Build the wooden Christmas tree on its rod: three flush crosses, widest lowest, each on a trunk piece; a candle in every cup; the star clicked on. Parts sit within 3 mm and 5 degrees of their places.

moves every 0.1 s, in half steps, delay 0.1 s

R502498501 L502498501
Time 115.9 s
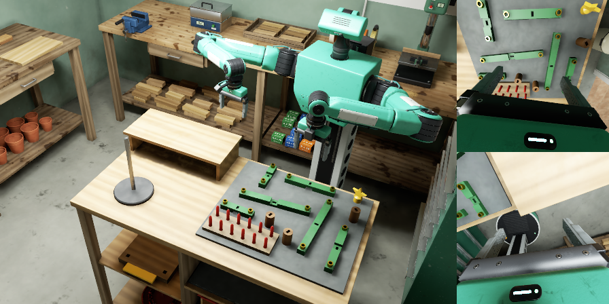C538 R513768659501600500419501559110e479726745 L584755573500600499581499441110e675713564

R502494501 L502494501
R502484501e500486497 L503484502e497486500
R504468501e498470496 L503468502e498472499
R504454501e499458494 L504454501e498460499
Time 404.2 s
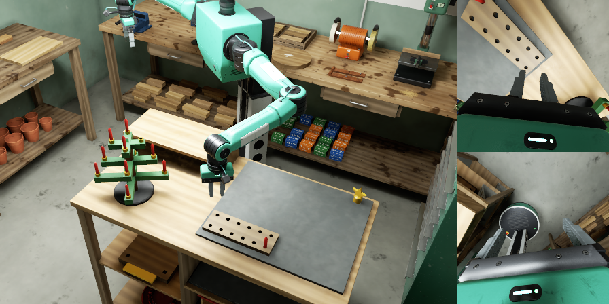C538 R382740772501600500458501591110e394698864 L505780535500600501401500483028e568714601

L590542462
Re498498499 L590542462499498502500e515504507
L590542462497498500500
L587540462
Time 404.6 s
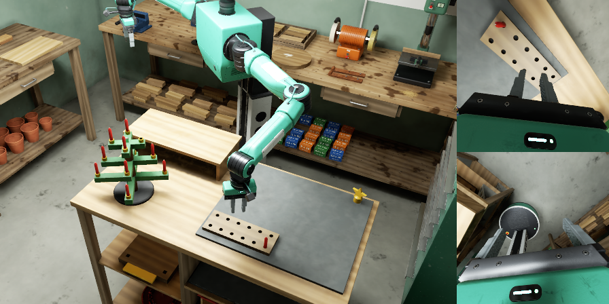C538 R382739772501600500458501591110e394698864 L522789527499600501402499482028e572714603

L590542462498498499500
L587542462
L580542467
L553542478
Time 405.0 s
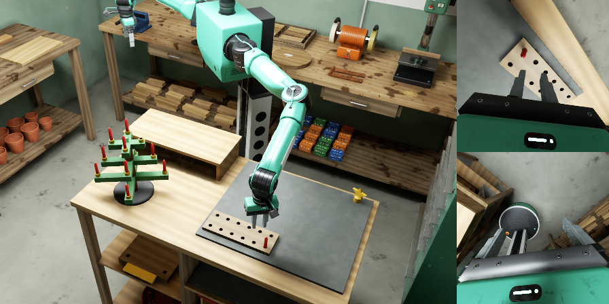C538 R382740772501600500458501591110e394698864 L542800518500600501402500481028e569715602

L526540490
L508524499
L503506502
hold
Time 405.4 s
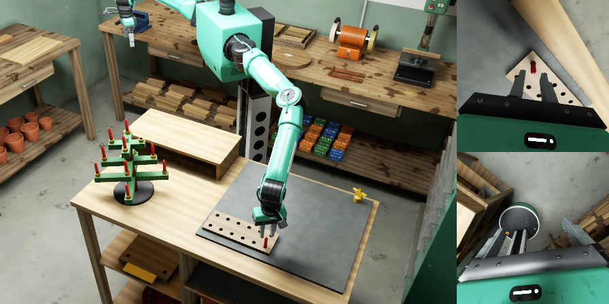C538 R382740772501600500458501591110e394698864 L544805517500600500402500481028e566716601

hold
hold
hold
L498496503
hold
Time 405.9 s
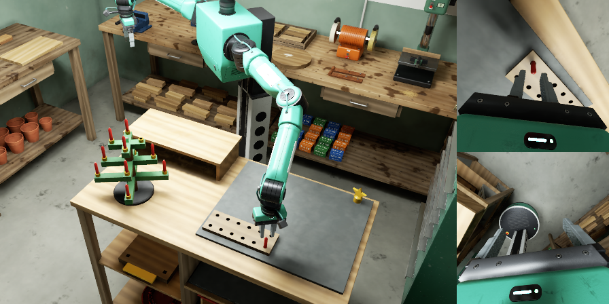C538 R382740772501600500458501591110e394698864 L544805517500600500402500481028e566716601

hold
L500498503
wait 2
L500514503500498500500
L500534503
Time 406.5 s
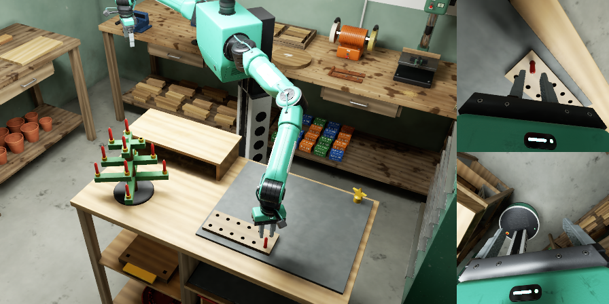C538 R382739772501600500458501591110e394698864 L544806517500600500402500480028e565716600

L500542503
L503538502
L503530502
L503522502
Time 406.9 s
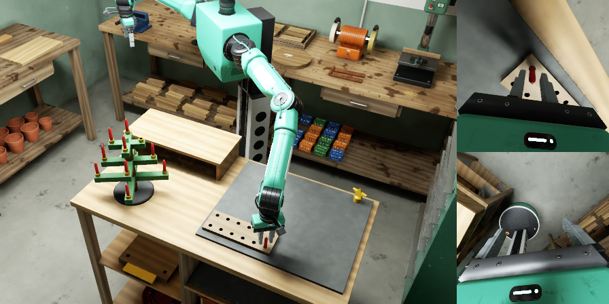C538 R382740772501600500458501591110e394698864 L544815517500600501402500480028e560719598

L500510503
hold
hold
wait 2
L502498501500500500472
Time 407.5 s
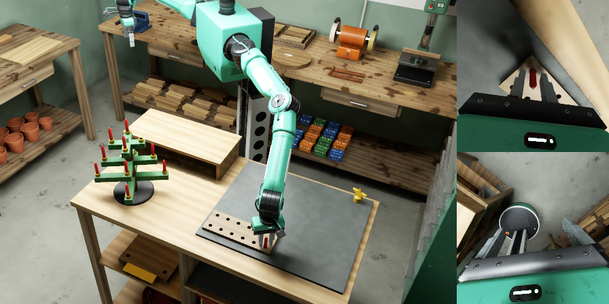C538 R382740772501600500458501591110e394698864 L544817517500600500402500480028e559719598

hold
hold
hold
L500492503
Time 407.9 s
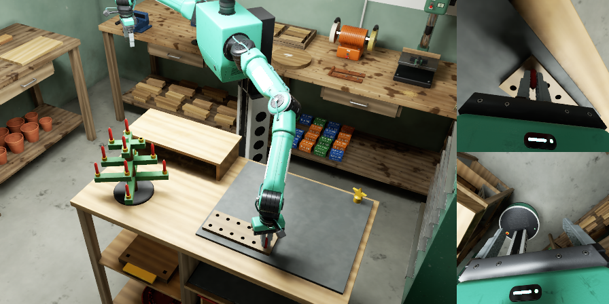C538 R382740772501600500458501591110e394698864 L544817517500600500402500480011e559720598

L499470504
L499444504
L498426506
L488420511
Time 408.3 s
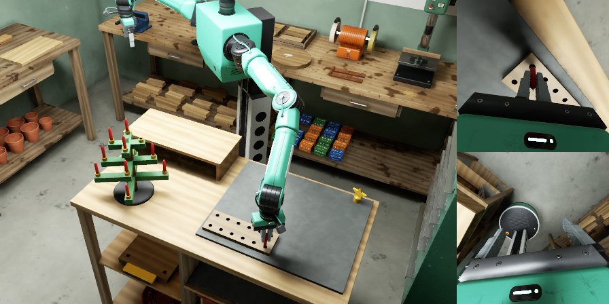C538 R382740772501600500458501591110e394698864 L543807517500600500402500480011e565716600

L467424525
L446434539
L428446548e527496511
L419456553e518502507
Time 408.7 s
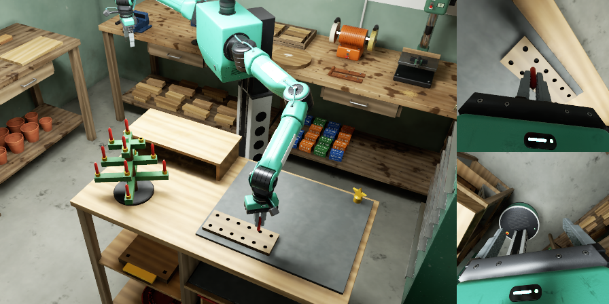C538 R382740772501600500458501591110e394698864 L530792525500600500402500480011e573713604

L417458556e507504503
L417458559
L417460559
L418460557
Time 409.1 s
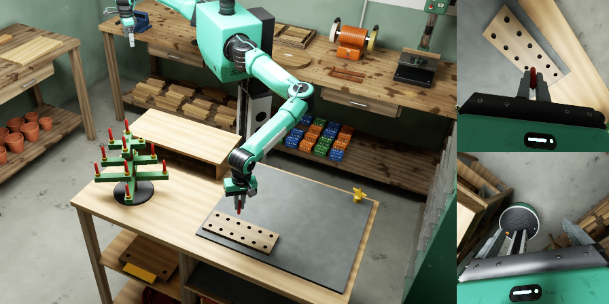C538 R382739772501600500458501591110e394698864 L512783537500600500402500480011e575713605

L418460557
L417460556
L415458558
L418458557
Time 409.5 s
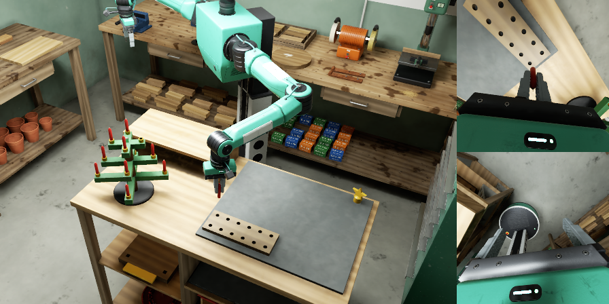C538 R382740772501600500458501591110e394698864 L493775549500600500402500480011e571714603

L418458557
L417458556
L415460558503502500500
L417460559
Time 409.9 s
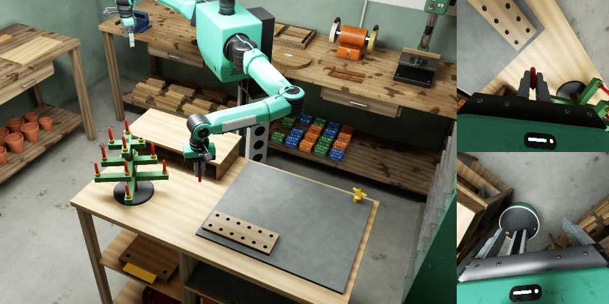C538 R382740772501600500458501591110e394698864 L475767561500600500402500481011e562714599

L418460557
Re498502499 L419460556e437494480
L417458556
L417456556
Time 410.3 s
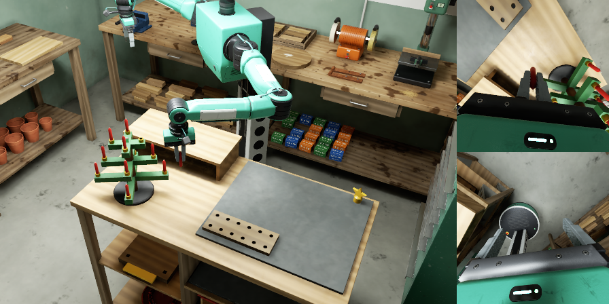C538 R382740772501600500458501591110e394698864 L459759571500600500402500481011e548714595

L418460557
L418460557
L418460557
L419458556
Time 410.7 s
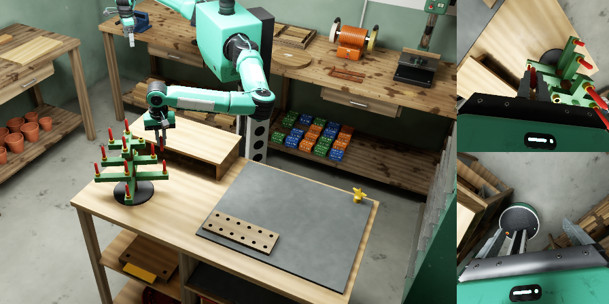C538 R382740772501600500458501591110e394698864 L440751583500600500402500481011e531712592

L419460556e410480500
L425466552
L446486539
L471508523
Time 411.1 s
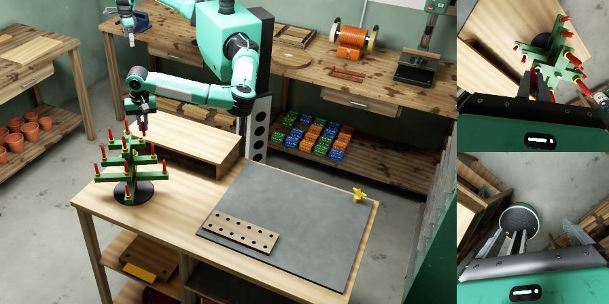C538 R382740772501600500458501591110e394698864 L424745594500600500402501481011e516709593

L490510510
L499504504
hold
L502498501
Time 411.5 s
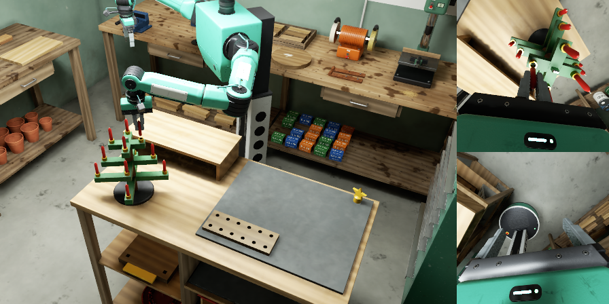C538 R382740772501600500458501591110e394698864 L423746595500600500402500481011e514710593

hold
L503506500
L504514498
L505518497
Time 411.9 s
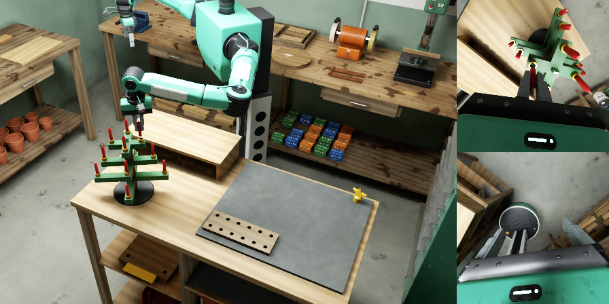C538 R382740772501600500458501591110e394698864 L423748594500600500402500481011e514710593

L504518498
L502520501
L500518503
L502510501
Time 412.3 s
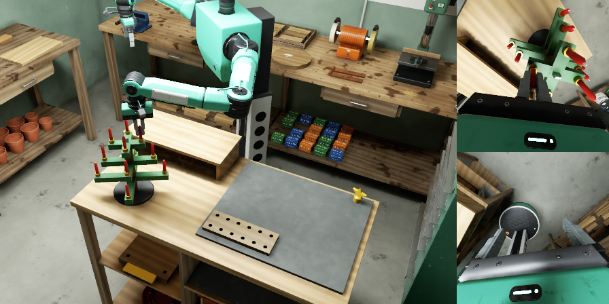C538 R382740772501600500458501591110e394698864 L423753594500600501402500481011e515712593

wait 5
L503498502
hold
L504498501
hold
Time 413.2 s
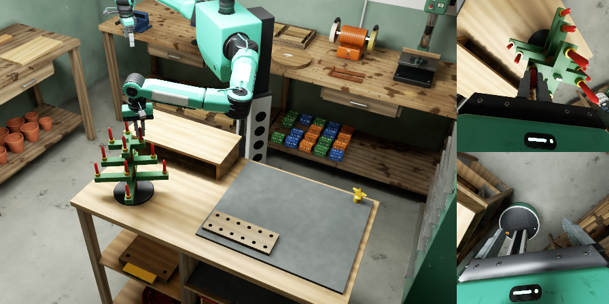C538 R382740772501600500458501591110e394698864 L423753594500600500402500481011e515712593

hold
L503498502500500500517
hold
hold
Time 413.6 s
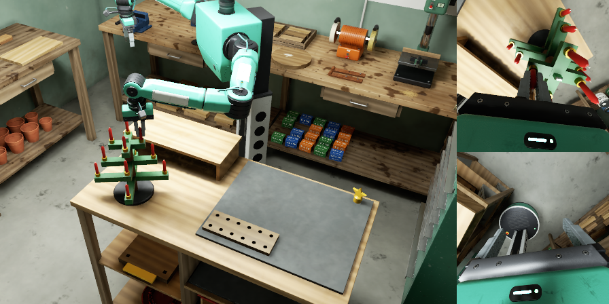C538 R382740772501600500458501591110e394698864 L423753594500600500402500481027e516712593

hold
L502494501
L502472501
L500448503
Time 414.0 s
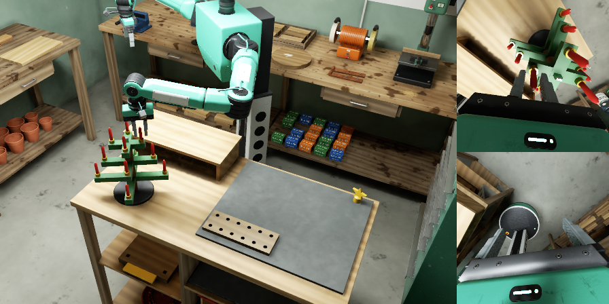C538 R382740772501600500458501591110e394698864 L423749594500600501402500481028e515712593

L500432503
L507430501
L525440492
L546460478
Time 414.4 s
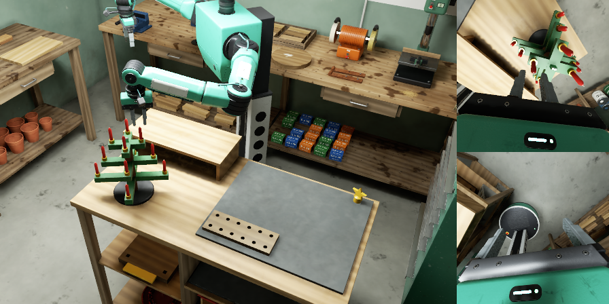C538 R382740772501600500458501591110e394698864 L426736593500600500402500481028e515708593

L570494467
L587522459500498500500
L592536456
L592536456
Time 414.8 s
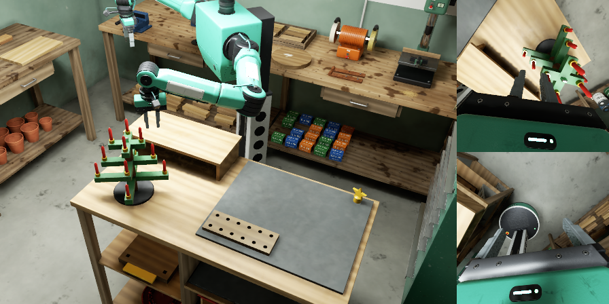C538 R382739772501600500458501591110e394698864 L445741583500600501402500480028e532710592

L591536457
L591536457498498499500
L591534457
L591534457
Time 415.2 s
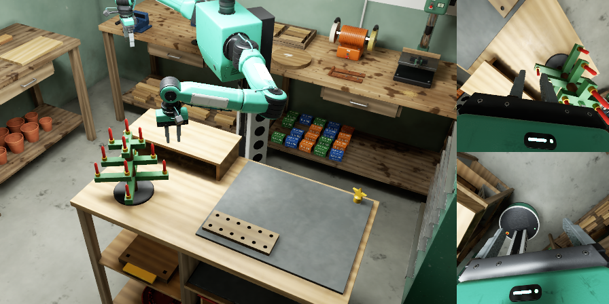C538 R382740772501600500458501591110e394698864 L464749573500600500402500479028e550712595

L592536458500498500500
L592536458
L591534457e564506526
L591534457e560506525
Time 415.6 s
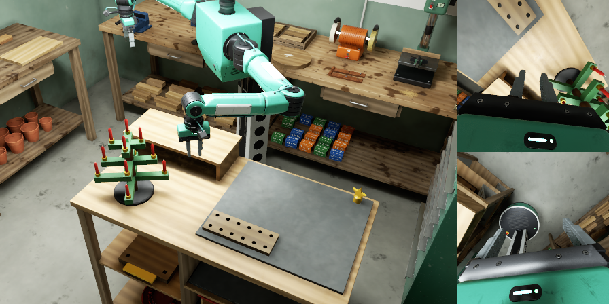C538 R382740772501600500458501591110e394698864 L482756565500600500402500478028e567713601

L591536457500498500500e554504525
L589534456e550502524
L591536457e547502525
L591536457e542500524
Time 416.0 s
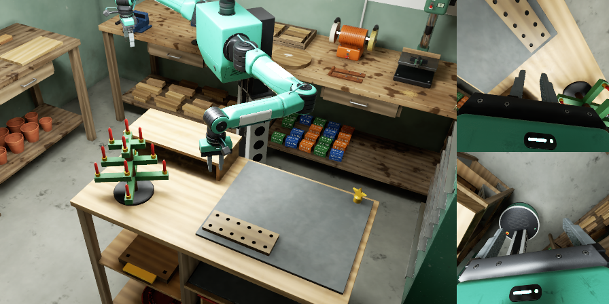C538 R382739772501600500458501591110e394699864 L504766554500600501403500477028e578714607

L591534457497498500500e537500522
L591534457e531498522
L591534457e526498518
L592536458e520500513
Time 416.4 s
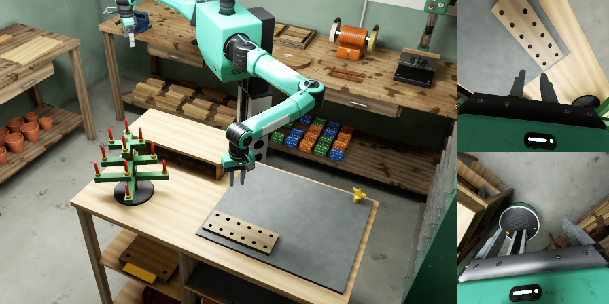C538 R382740772501600500458501591110e394699864 L523774544500600500403500477028e586714612

L591536457498498499500e515502510
L591534457e509500507
L589532459e506500502
L584532462e502500501
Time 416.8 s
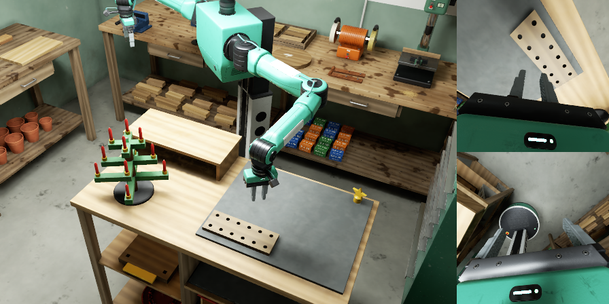C538 R382739772501600500458501591110e394698864 L541781535500600500403500476028e588714614

L568524470e498502496
L547516479500498500500e495502496
L524506489e497502498
L508500499
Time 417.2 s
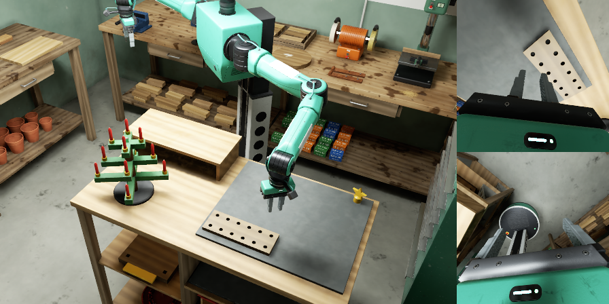C538 R382740772501600500458501591110e394699864 L551786530500600501403500475028e588714614

L502498504498500499500
hold
hold
L502496501 B501498507
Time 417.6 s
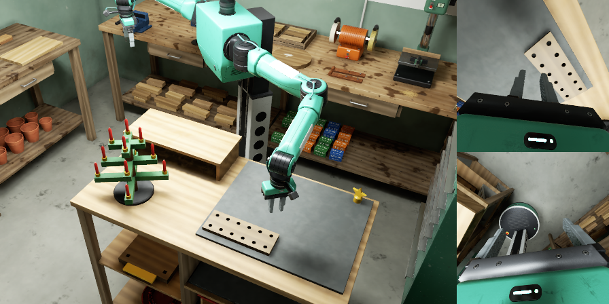C538 R382739772501600500458501591110e394699864 L552786530500600500403500475028e588714614

B502496521
B503493536
B505491548
B506489558
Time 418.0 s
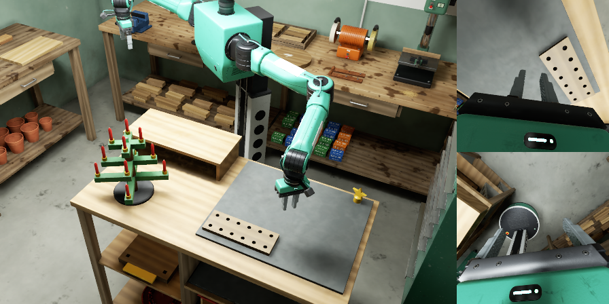C538 R379739760501600500450501586110e382699853 L572786536500600500406500466028e599714624

B507487566
B507486571
B508486572
B508487570
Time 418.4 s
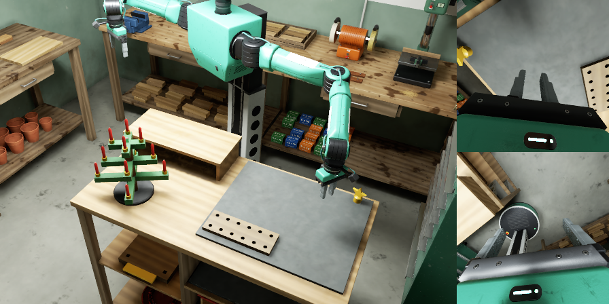C538 R376740732501600500431501572110e359699827 L615786560500600500417500445028e620714648

B507487565
B505489557
B504491546
B503494532
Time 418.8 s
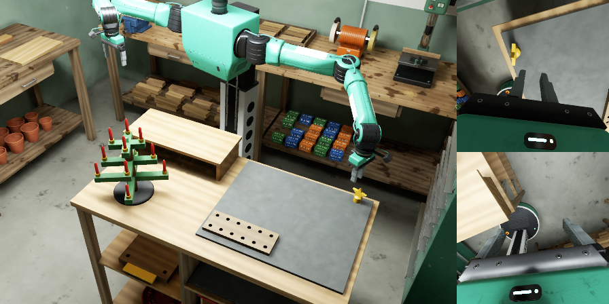C538 R377740715501600500421501561110e345699802 L639786579500600500426500433028e632714670

B502497518
hold
hold
hold
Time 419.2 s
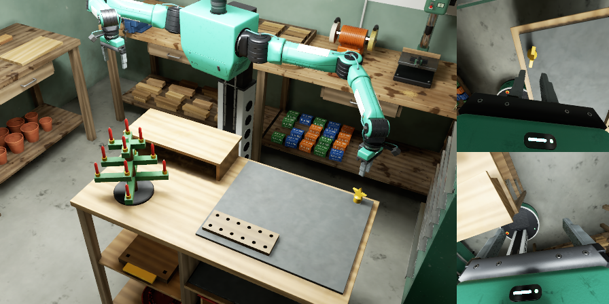C538 R378740711501600500419501559110e343699797 L644786583500600500428500431028e634714675

hold
L498520503500500500504
L496546499
L494564495
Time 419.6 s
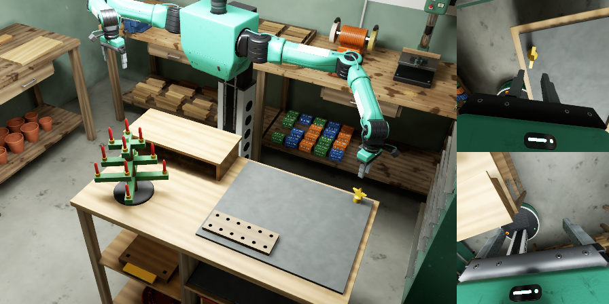C538 R378740711501600500419501559110e343699797 L644791583500600501428500431032e634714673

L495572496
L497564500
L498544503
L499520504
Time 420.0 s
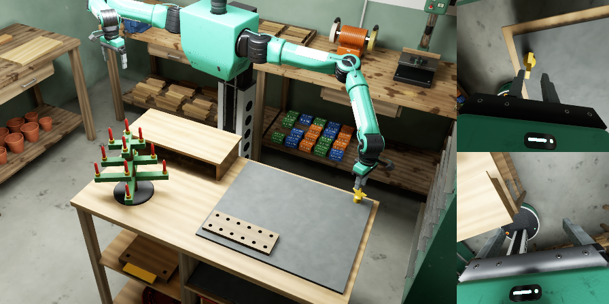C538 R378740711501600500419501559110e343699797 L643805582500600501428501431032e631715668

hold
L500498503
hold
hold
hold
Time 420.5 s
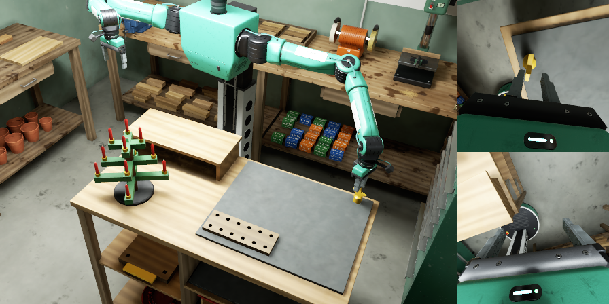C538 R378740711501600500419501559110e343699797 L643806582500600500428500431032e631715667

hold
L501496506
Le499508504
hold
hold
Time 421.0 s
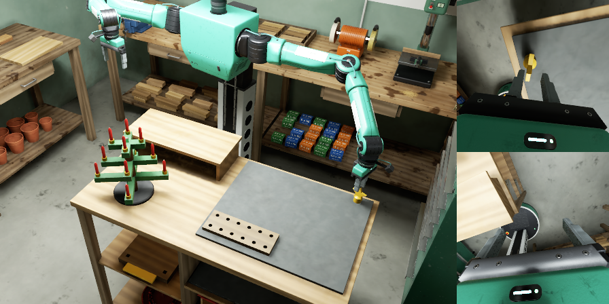C538 R378740711501600500419501559110e343699797 L643806583500600500428500431032e631716668

hold
L505514507
L511530509
L509538507
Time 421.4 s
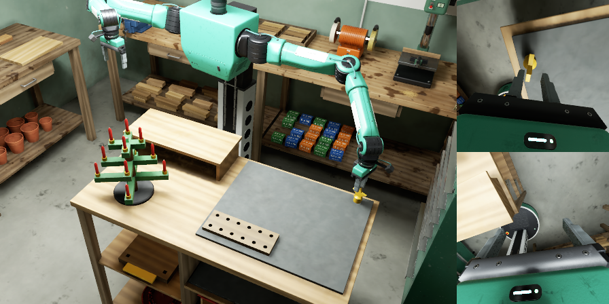C538 R378740711501600500419501559110e343699797 L644809583500600500428500431032e631716667

L503538505
L500532503
L499522502
L500510503
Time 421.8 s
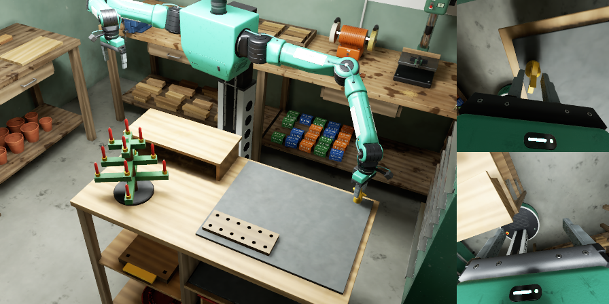C538 R378740711501600500419501559110e343699797 L645817584500600501428500431032e629716663

hold
L499496504498500499500
hold
hold
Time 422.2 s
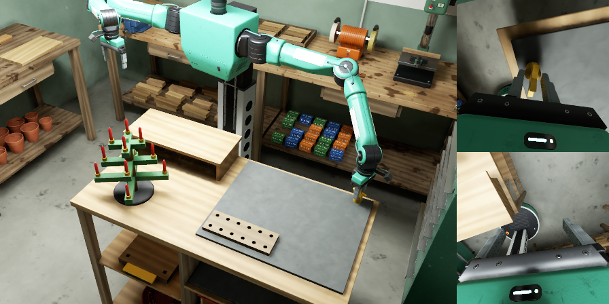C538 R378740711501600500419501559110e343699797 L645817584501600500428500431032e629716663

L499498502499500502468
hold
L500498503500500500500
hold
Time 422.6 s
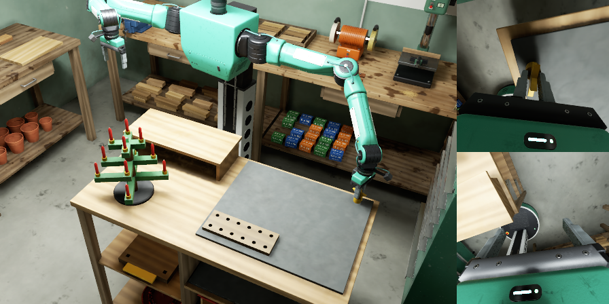C538 R378740711501600500419501559110e343699797 L645817584500600500428500431009e629716663

L502498501
L502474501
L499444502
L499414504e519496541
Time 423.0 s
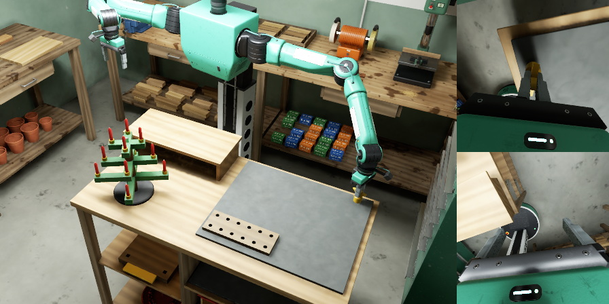C538 R378740711501600500419501559110e343699797 L645814583500600500428500431009e631716666

L498396506e521496537
L498390503e515494532
L493392502500502500500e512494523
L483394502502506501500e509494517
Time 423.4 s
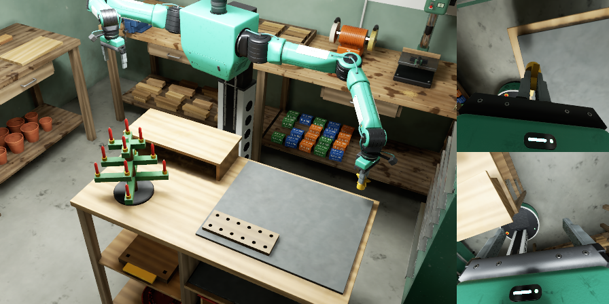C538 R378739711501600500419501559110e343698797 L644792584500600499428500431009e634714675

Re501498496 L472398503502508501500e506494512
L452404505500514500500e501494508
L434414506500518500500e502498504
L418428506500522500500
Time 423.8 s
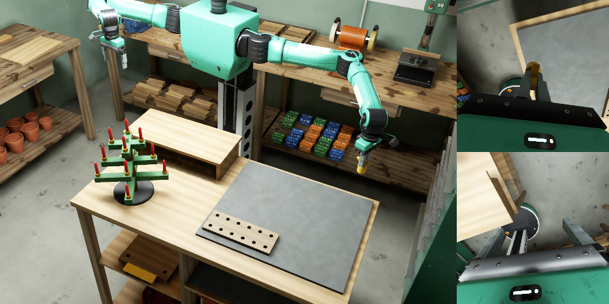C538 R378740711501600500419501559110e343698797 L637771584500600499422500437009e636713678

L407444507502526501500
L398460508502530501500
L393470509502532501500
L391476508500530500500e490504474
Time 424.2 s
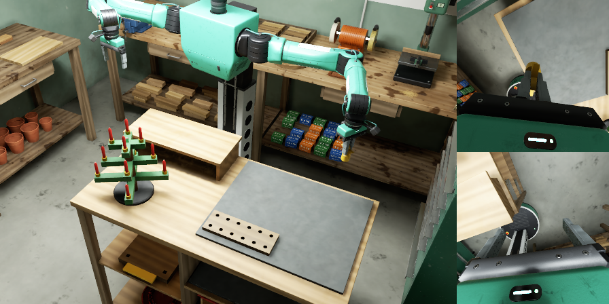C538 R378740711501600500419501559110e343698797 L616760585500600500411500454009e635712676

L391480508500530500500e488508470
L391478508500530503500
L390478509500532503500
L393480509500532500500
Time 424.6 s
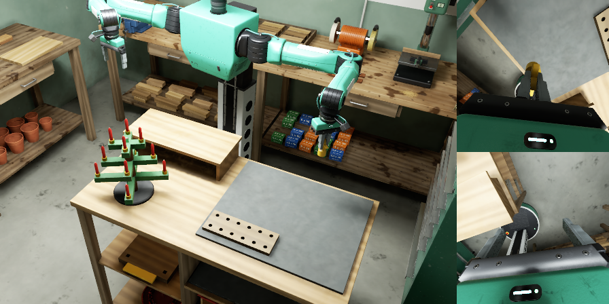C538 R378739711501600500419501559110e343698797 L593756586500600500403500475009e632713669

L393480509500530500500
L393478509502530501500
L393478509502530501500
L393478509500530500500
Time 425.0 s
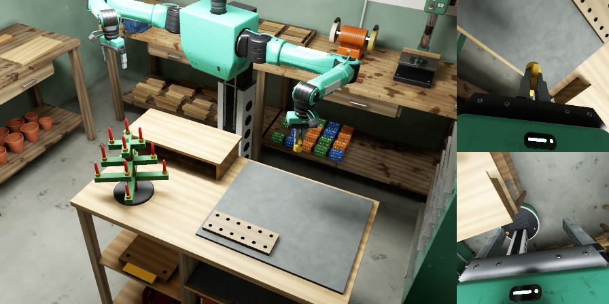C538 R378740711501600500419501559110e343698797 L569752587500600500400500499009e625713657

L393478509499530502500
L393478509499530502500
L393480509500530500500
L393480509500532500500
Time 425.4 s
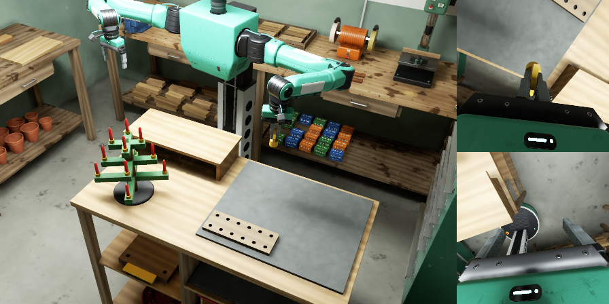C538 R378740711501600500419501559110e343698797 L543747589500600500403500524009e615713644

Re500502497 L393480509500532500500e433492436
L393478509500530500500
L393476509499530502500
L393480509500530503500
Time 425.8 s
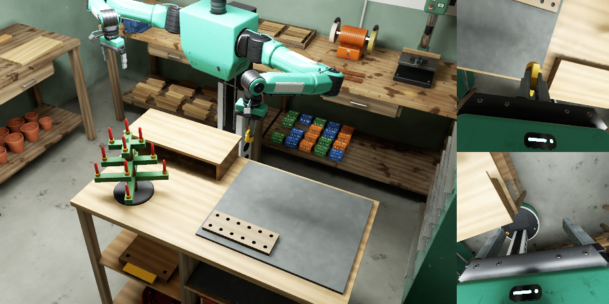C538 R378740711501600500419501559110e343698797 L522743590500600500410500544009e599712630

L396480509500530500500
L396478509500530500500
L394478507499530502500
L394480507499530502500
